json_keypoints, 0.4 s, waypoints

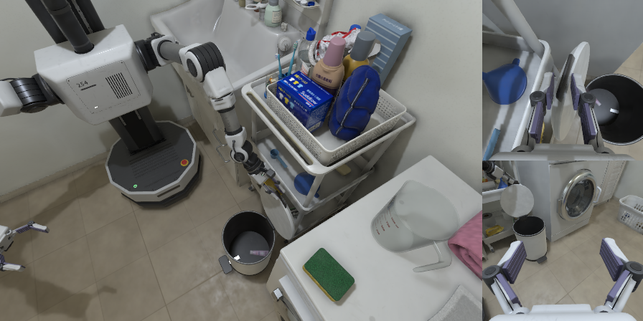R 602 -345 787, 61 75 -25, 79 -61 10, 96. L 753 391 627, 68 31 -67, 24 -95 -20, 23. Camera 1046 100 1473, -49 24 -84, 50 87 -4
{"right": {"points": [528.6, -435.4, 817.2, 556.4, -309.9, 781.9, 647.7, -380.6, 793.1]}, "left": {"points": [672.4, 353.6, 707.7, 758.6, 370.5, 623.2, 748.2, 411.4, 631.7]}}

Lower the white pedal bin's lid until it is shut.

{"right": {"points": [528.4, -435.5, 817.2, 556.2, -310.0, 781.9, 647.5, -380.7, 793.3]}, "left": {"points": [675.3, 315.3, 695.5, 762.1, 337.0, 613.2, 754.7, 373.7, 624.3]}}
